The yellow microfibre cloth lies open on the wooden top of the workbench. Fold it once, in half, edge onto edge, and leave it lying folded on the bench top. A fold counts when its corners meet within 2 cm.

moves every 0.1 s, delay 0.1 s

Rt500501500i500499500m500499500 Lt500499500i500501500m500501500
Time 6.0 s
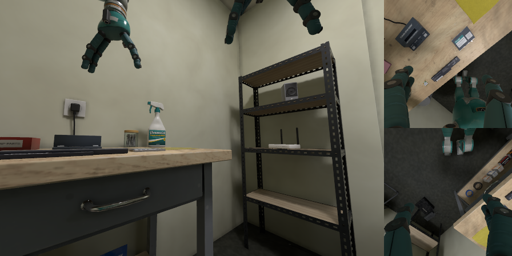C494 R534448311500600499400500510126t500425646i512574647m488574647e593425282 L442445348500600500599500490126t500575645i512426647m488426647e406421292

R502500507501502503500t500509500i500491500m500491500 L503500506502500500500t500497501i500502501m500502501
R504500517502505507500t500512500i500488500m500488500 L509500516505500500500t500491503i500507502m500507502
R507502529503507510500t500511500i500489500m500489500 L516502528507500500500t500497501i500503501m500503501
R508504539503509512500t500508499i500490499m500490499 L521503538508500500500t500492502i500506502m500506502
R509507543504510514500t500506500i500489500m500489500 L523505544509500500500t500504499i500498499m500498499
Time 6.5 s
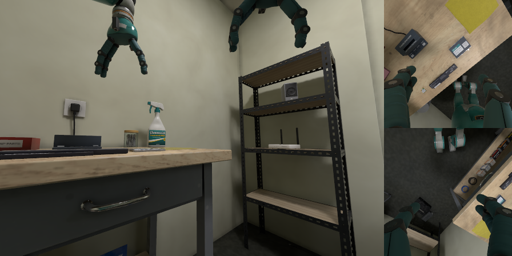C494 R536449323487599503403486520103t500439646i512559647m488559647e597430283 L448445359500600509599501490121t500569647i512431648m488431648e414422297

R510509544504510514500t500506500i500489500m500489500e512514501 L524506545510500500500t500504498
R509512543504510514500t500506500i500488500m500488500e511514501 L524509543511500499500
R508516541505510514500t500507500i500489500m500489500e513518502 L523511542511501499500i500498499m500498499
R508521540505510513500t500508500i500489500m500489500e514520502 L522514542510500500500
R509524538504510514500t500508500i500489500m500489500e514520501 L523518542510500500500
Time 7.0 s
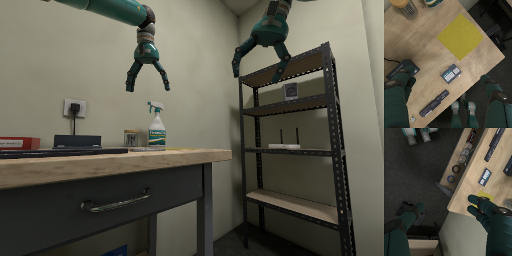C494 R540455344465593514414462534080t500447646i512544647m488544647e602437285 L460450381501597526599501489126t500572646i512429647m488429647e428425304

R508529534504511514500t500509500i500495500m500495500 L521522540511500500500
R506534530504511514500t500509500i500495500m500495500 L519526538511500500500
R505537526505510514500t500509500 L518530535510500500500
R505540522505510514500t500501500i500499500m500499500 L517536532510500500500
R504542517504510514500t500507499i500492499m500492499 L514540526511500499500
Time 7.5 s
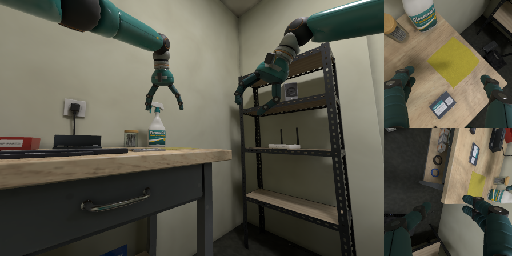C494 R543475363445578531437437546058t500460646i512535647m488535647e613453283 L472466403501590544599504490126t500572646i512428647m488428647e441437313

R502544512504510514500t500504500i500499500m500499500e520523486 L511544521511501499500
R502542508504509512500t500508499i500494499m500494499 L507543514509501499500e481510504
R502538505503507510500t500502500i500502500m500502500 L505540509507500500500e485507501
R501531502502505507500 L502533504505500500500
R500524501 L501526502
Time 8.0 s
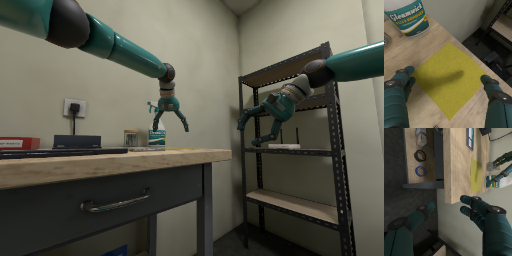C494 R544495367437564544458424550048t500466645i512532646m488532646e620462278 L476486410502582557599504490126t500572646i512428647m488428647e434441315

R500514501t500499500 L500516501
R499505500
hold
hold
L500500500
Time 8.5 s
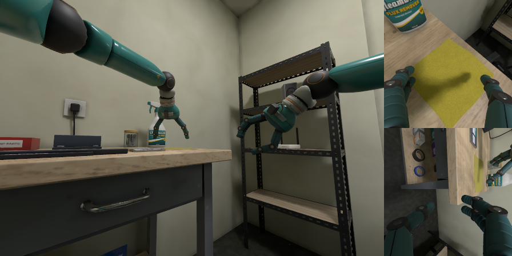C494 R544500367436563545459423550051t500465645i512533646m488533646e621465277 L476492411503582557599504489126t500572646i512428647m488428647e432444315

L499505504
L496513511
L495519514
L495523513
L497522509
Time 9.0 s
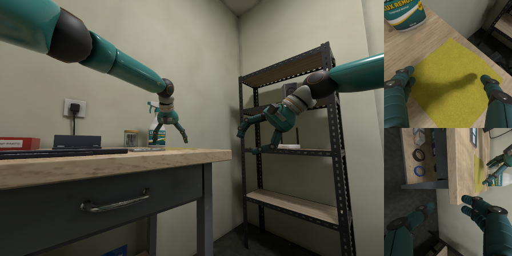C494 R544500367437563545459424550051t500465645i512533646m488533646e621465277 L474498415503582557599504489126t500572646i512428647m488428647e434448317

R500500500 L499518505
L499512502
L499510500
L499508501
Lm500502501
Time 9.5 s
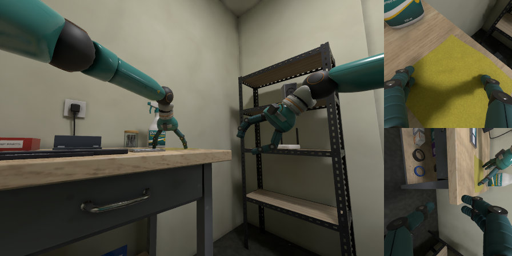C494 R544500367437563545459423550051t500465645i512533646m488533646e621465277 L474503417503581558599504489126t500573645i512428647m488427646e435452319

R500501501 L499507500
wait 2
Lm500503501
L502507497
L506506492
L512505485499501500500
L518505479
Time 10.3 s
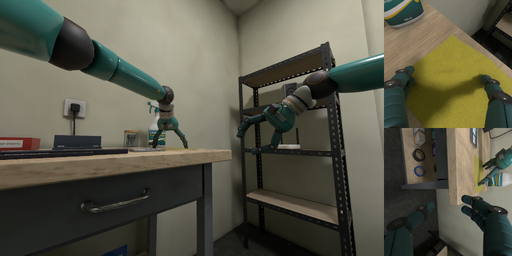C494 R544500367437563545459423550051t500465645i512533646m488533646e621465277 L475503416503581558599504490126t500573645i512428647m488427646e435451318

L522504476499502500500m500505502
L522504475
L522504475499501500500
L522504474499501500500m500505502
L522504474499501500500t500501500
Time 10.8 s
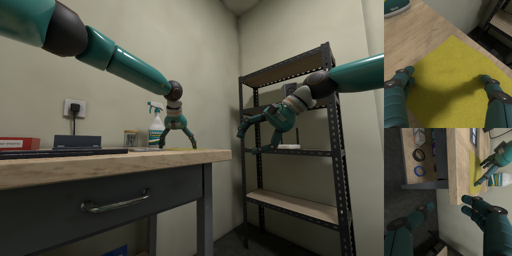C494 R544500367436563545459423550051t500465645i512533646m488533646e621465277 L485503404504581558599504487126t500573645i512428647m488427646e433445316

L522504474499501500500m500505502
L522504474499502500500m500506502
L522504474
L519504478
L515505483
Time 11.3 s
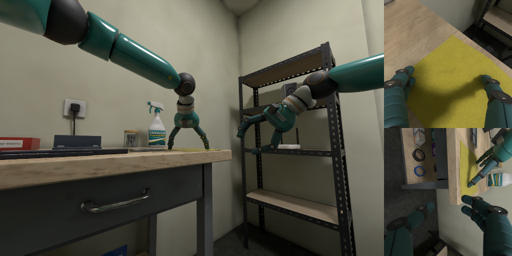C494 R544500367437563545459423550051t500465645i512533646m488533646e621465277 L498503389505581558599504485126t500574645i512428647m488428647e435439314

L509505489499501499500
Lt500499501
hold
hold
L500503499499500500500
L501496497501503503500t500492500i500509500m500511501
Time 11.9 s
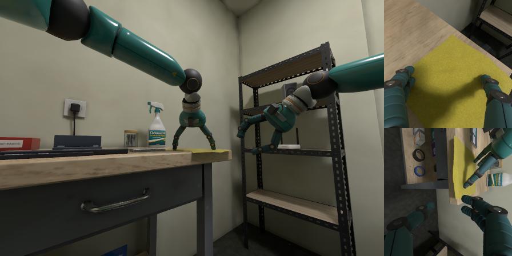C494 R544500367437563545459423550051t500465645i512533646m488533646e621465277 L501503386506581558599504484126t500573646i512428647m488428646e436438313

L502487494503506507500t500489499i500512500m500512500
L504478488505509510500t500490499i500511500m500510499
L506474480506510511500t500492499i500510499m500509499
L508477474507510511500t500494500i500511500m500511500e496489493
L510483469507511512500t500494500i500511500m500511500e495498498
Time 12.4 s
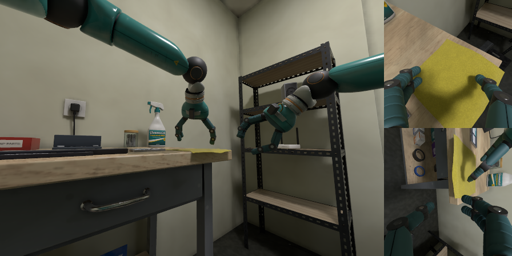C494 R544500367436563545459423550051t500465645i512533646m488533646e621465277 L503494379502577564594521471099t500560646i512444647m488444647e435431310

L511489467506511512500t500494500i500512500m500512500e497502501
L512494466506510512500t500492500i500512500m500511500e501504503
L512501465507510512500t500492500i500512500m500511500e505504503
R499502500 L512508466507511512500t500491500i500505500m500505500e508506504
R494505501 L510515468506511512500t500491500i500505500m500505500e510510506
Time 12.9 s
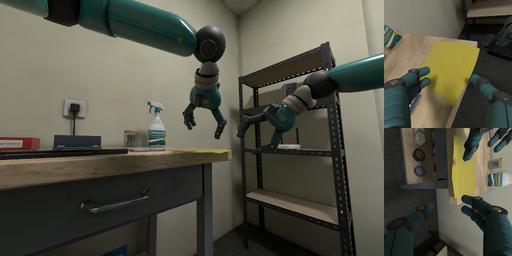C494 R544500367437563545459424550051t500465645i512533646m488533646e621465277 L508490360500568573579545458071t500549646i512461647m488461647e437433311

R488509503 L508521472506510511500t500491500
R482513506 L504528479506510511500t500496500i500501500m500501500
R477515510 L499532488507511512500t500491499i500509499m500509499
R476513513 L491529502507511512500t500497500i500501500m500501500
R478510514 L486523512506510512500t500492499i500506499m500506499
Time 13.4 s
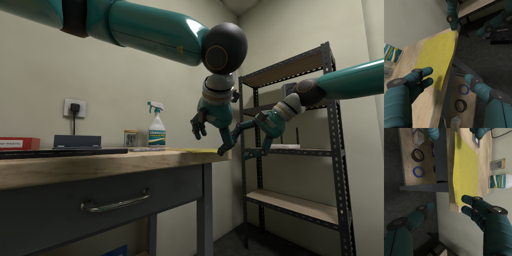C494 R536505370436563545459424550051t500465645i512533646m488533646e617467282 L511502349502559580559564451058t500540646i512465647m488465647e442437313

R482506514 L484514517505509510500t500501500i500497500m500497500
R485504513 L485507517504507507500t500501500m500497500
R488502512501500500500 L487503514502504504500
R491501510 L490501511
R495499507e493499506 L493500509
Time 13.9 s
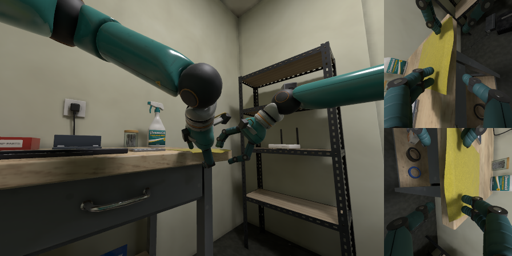C494 R527509378436563545459423550051t500465645i512533646m488533646e608470291 L503509358505553585541576450055t500537645i512465646m488465646e435441314

R497499504e496497503 L496500506
R498500502
hold
hold
hold
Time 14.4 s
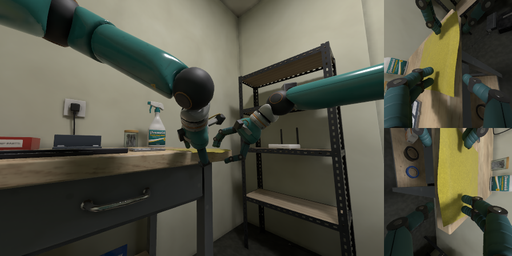C494 R525509379436563545459423549051t500465645i512533646m488533646e607470292 L501508360505553585541576450055t500537645i512465646m488465646e433441314

R501498500t500505500i500495500m500495500 L500499500t500495500i500505500m500505500
R501497500 L500498500
R500497500t500505500i500495500m500495500 L500497500501500500500t500495500m500505500e502495498
R500497500t500505500i500495500m500495500 L500497499t500495500i500505500m500505500
R501497499t500505500i500495500m500495500 Lt500498500i500505500m500505500
R501498498t500505500i500495500m500495500 L501498499t500501500i500505500m500505500
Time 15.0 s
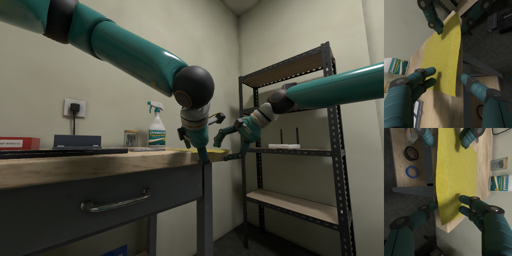C494 R525507379436563545459423549039t500471645i512527646m488527646e607469292 L501507360505552585541577450043t500531646i512471646m488471647e434439314

R501498498t500505500i500495500m500495500 L501497499i500505500m500505500
R501498498t500505500i500495500m500495500 L502497498i500505500m500505500
R501498498t500505500i500495500m500495500 L501498498i500505500m500505500
R501498498t500505500i500495500m500495500 L501498498i500505500m500505500
R502498499t500505500i500495500m500495500 L501498499i500504500m500505500
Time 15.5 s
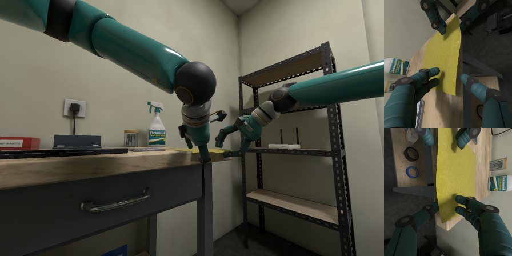C494 R526506378436563545459423549025t500478645i512521646m488521646e608468291 L502506359505552585541577450038t500532645i512477646m488477647e434439313

R502498499t500505500i500495500m500495500 L502498498i500504500m500505500
R501498498t500505500i500495500m500495500 L502498498i500504500m500505500
R501498498t500505500i500495500m500495500 L502498498i500504500m500505500
R501498498t500505500i500495500m500495500 L501498499i500504500m500505500
R501498498t500505500i500495500m500495500 L501498499i500504500m500505500
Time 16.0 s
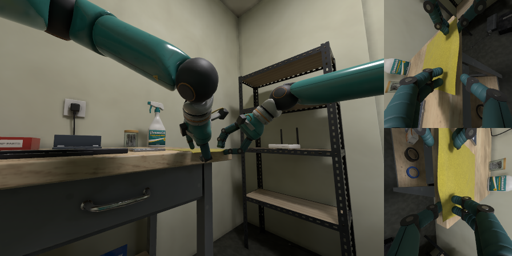C494 R527505377436563545459423549011t500486645i512514647m488514647e609468291 L503505358505552585541577451032t500532645i512483646m488484647e435438313

R502498499t500505500i500495500m500495500 L501498498i500505500m500505500
R502497499t500505500i500495500m500495500 L502498498i500505500m500505500
R501498499t500505500i500495500m500495500 L502498498i500505500m500505500
R500499499t500505500i500495500m500495500 L501498499i500505500m500505500
R500500499t500505500i500495500m500495500 L501499499i500505500m500505500
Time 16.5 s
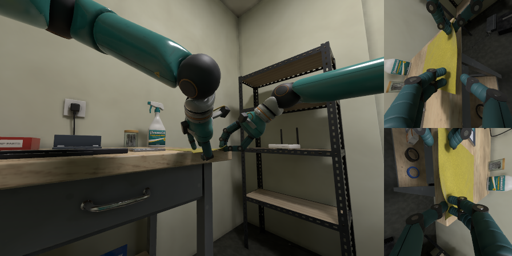C494 R527504376436563545459423549000t500493646i512507647m488507647e610467290 L503504357505552585541577451025t500532645i512490646m488491647e436437313

R501499499t500506499i500493499m500494499 L501498499i500505500
R501494499t500512494i500490495m500490495 L501494499t500493499i500504498m500504498
R501488498t500523487i500481490m500482491 L501491498t500497500i500502500m500501500
R501489498t500530481i500475486m500476487 L501492498t500495500
R501494500499500500500 L500494499t500496501i500503501m500503501
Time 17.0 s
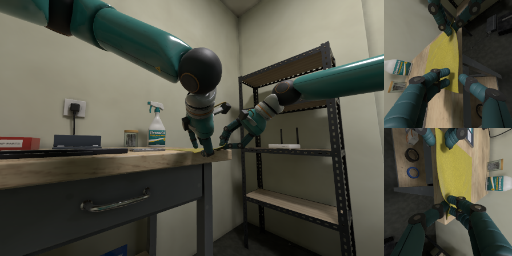C494 R528501376436563545459423549000t500494646i512506648m488504647e610466289 L504502356505552585541577451015t500528645i512496646m488497646e435436312

R500497501 Lt500496500i500504500
Rm500478488 Lt500495500i500504500
Lt500494500
hold
L500500501t500495500
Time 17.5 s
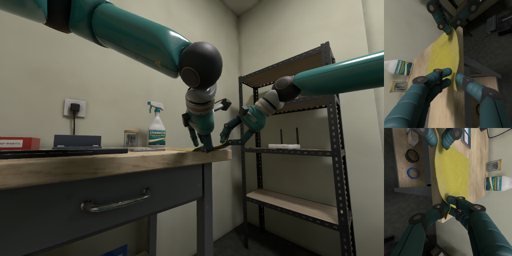C494 R528499376436563545459424550000t500495646i512505647m488503647e610466289 L504500356505552585541577451006t500522646i512499647m488500647e435435312

Lt500495500
L500500500t500495500
Lt500495500
Lt500495500
Lt500495500
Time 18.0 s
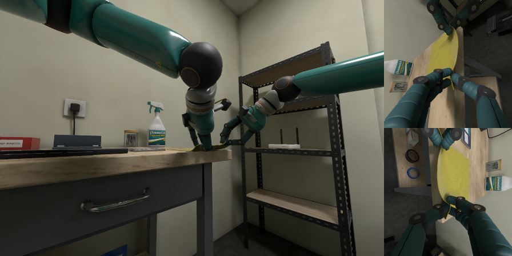C494 R528500376436563545459424550000t500496646i512505647m488503647e610466289 L504500356505552585541577451000t500515646i512500647m488500647e435435312

Lt500494500
Lt500494500
Lt500493499
Lt500493499
Lt500492499
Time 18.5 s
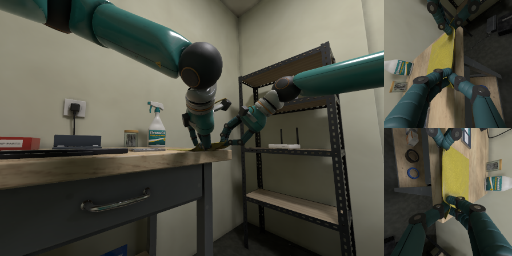C494 R528500376436563545459424550000t500496646i512504647m488503647e610466289 L504500356505552585541577451000t500508647i512499647m488496648e435435312

Lt500494498i500503499m500506498
Lt500484491i500511494m500514493
Lt500475485i500518490m500522488
Lt500472482i500520488m500525486
Lm500524486
hold
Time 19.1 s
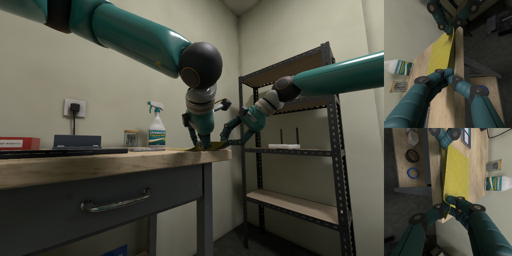C494 R528500376436563545459424550000t500496646i512504647m488503647e610466289 L504500356505552585541577451000t500504645i512503645m488498648e435435312

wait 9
R496493505499500499500 L495492506498500499500
R491486511497500498500 L489485513497500498500
R484486518497500497500 L483486520496500497500
R480491524497500497500e467492523 L479492525496500497500
R478498527497500497500e462495523 L477498529496500497500
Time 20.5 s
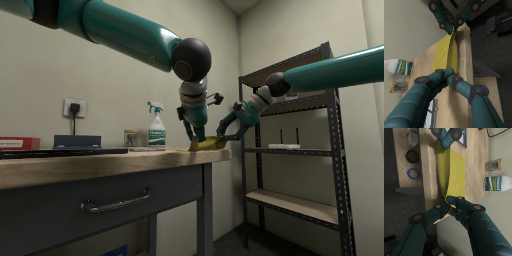C494 R523495382438567542457427553000t500496646i512504647m488503647e600463297 L499495363507556583543573447000t500504645i512503645m488498648e425434310

R478503527497500497500e459500523 L476503528496500497500
R482507523497500497500e462503519 L479507524497500497500
R486509518497500497500e467503514 L483510519497500498500
R491507512 L489508513498500499500
R495507507 L494507507
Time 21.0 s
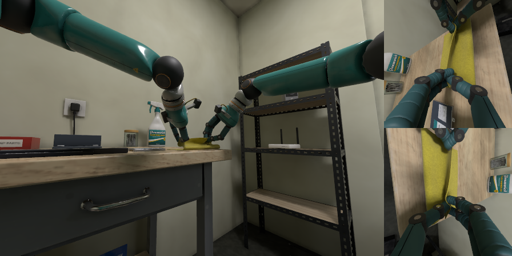C494 R514497393441572537453432557000t500496646i512504647m488504647e583463305 L489497375509561579547568443000t500504645i512503645m488498648e416438309

R498504503 L497503503
L499501501
hold
hold
R498500504 L495500506
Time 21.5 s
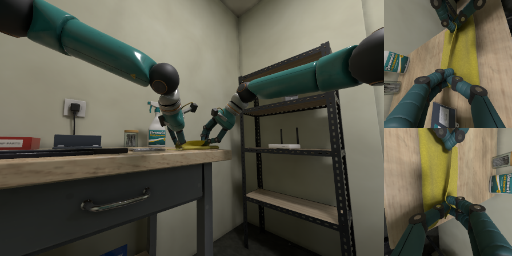C494 R512499395442572537453433557000t500496646i512504647m488504647e580464306 L487499377510561579547567442000t500504645i512503645m488498648e415439309

R495500507 L491500511
L492500508
R499499501
hold
L500500500
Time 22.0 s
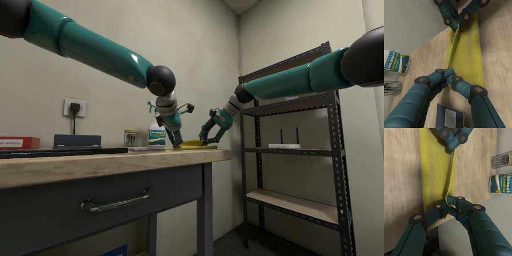C494 R511499396442572537453432557000t500496646i512504647m488504647e577465307 L485499380510561579547567442000t500504645i512503645m488498648e413440309

hold
R500500501t500527483i500478488 Lt500476484i500516490m500522487
R498496504t500517489i500487492m500487492 L497496503t500485490i500507494m500513491
R494492507t500497497i500504498m500505498 L494492506501500501500t500504498i500489500m500494498
R493491509501500501500t500483500i500516500m500517500 L492491508502500501500t500517500i500481501m500482499e498495497
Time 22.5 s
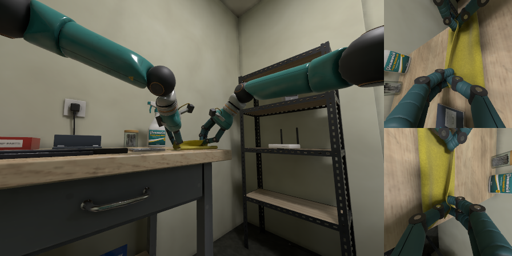C494 R510498397442572537453433557000t500496646i512504647m488504647e576465307 L484499380510561579547567442000t500504645i512503645m488498647e412440309

R493494509502500502500t500479501i500519500m500520501 L492493509502500501500t500521502i500484501m500479500
R492496510503500502500t500482501m500517501 L492495510502500502500t500519502i500482502m500482500
R490499511502500502500t500493500i500507500m500507500 L491499511502500502500t500508501m500492500
R489498512502500502500t500499500 L490499512503500502500t500502500
R489496513503501502500 L489497513503500502500t500499500
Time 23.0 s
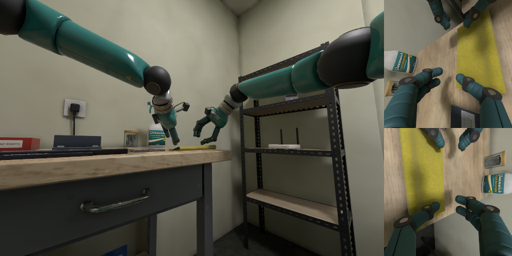C494 R506496402440569540455429555030t500475645i512523646m488523647e566465309 L480496386508559581545570445029t500525645i512480646m488477646e411440308

R491493511503501502500 L491493511502500502500m500501501
R493490509m500499500 L493490508502500502500
R497484504501500501500 L497484504
R501476497 L502475497501500500500
R510472491 L509472489
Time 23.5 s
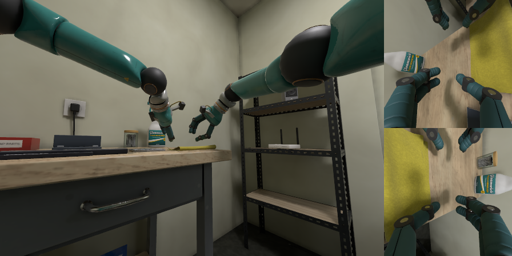C494 R502490407438566542457426552029t500476645i512523646m488522646e552462309 L476490391506555583543574448029t500524645i512478647m488478647e410438306

R515476484500500499500 L515477483499500499500e503493497
R517483480499500499500 L517483480e504497500
R518487478498500499500 L518486479499500499500e506499502
R522489474 L522489474498500499500e508499503
R522493473499500499500 L522493474498500499500
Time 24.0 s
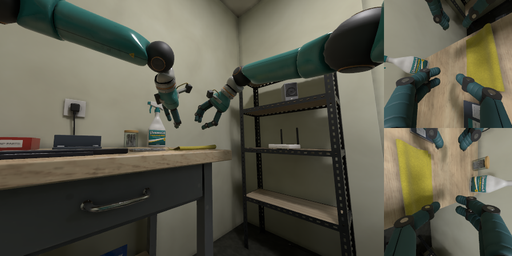C494 R510478397439567542456428553029t500476645i512523646m488522646e578457305 L484479381507556582544573447029t500524645i512477647m488478647e412435306

R513497483 L513497484
R502500495499499500500 L503499496
hold
hold
L492512504
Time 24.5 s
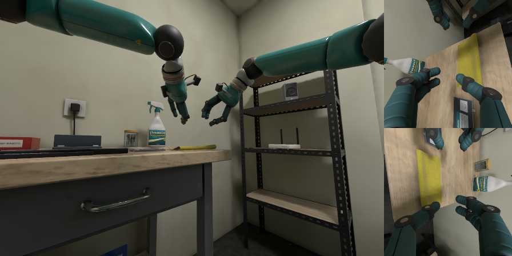C494 R515477392439568541456428554029t500476645i512523646m488522646e584456303 L489477375507557582544572446029t500524645i512477647m488478647e414435306

L483526508501500501500
L479537510502500501500
L482538508502500501500
L486532507e492514503
L489524507501500501500e496509502
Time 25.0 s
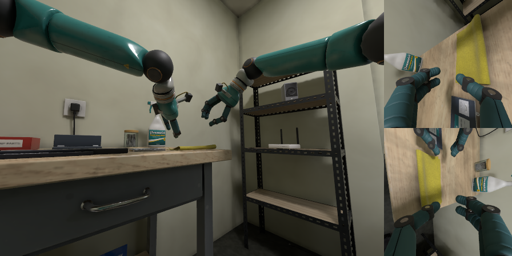C494 R515477392439568541456428554029t500476645i512523646m488522646e584456303 L481493379506556583543573447029t500524645i512477647m488478647e408443308

L491515508501500501500
R501500500 L491510509
L491504510
L491501510
L492500511
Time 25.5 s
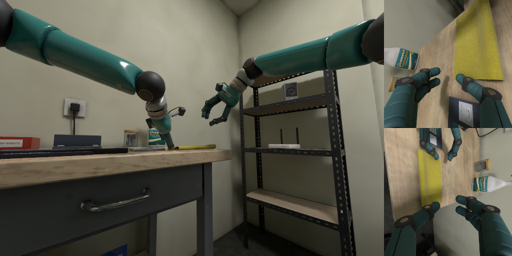C494 R515477392439568541456428554029t500476645i512523646m488522646e584456303 L476499384506555583542574448029t500524645i512477647m488478647e405446308

R500500500 L492498510
L493490507
L497479504
L504469498
L511463491
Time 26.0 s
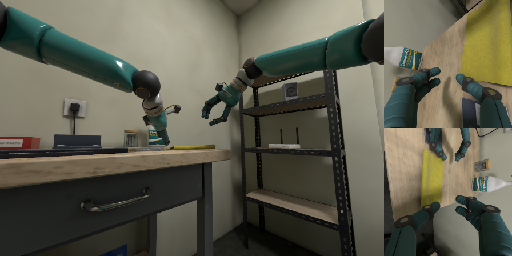C494 R515477392439568541456428554029t500476645i512523646m488522646e584456303 L473495388506555583542574448029t500524645i512477647m488478647e404445307

L519465485e511480496
L525471480e516480498
L523480481
L518488484
L510495491
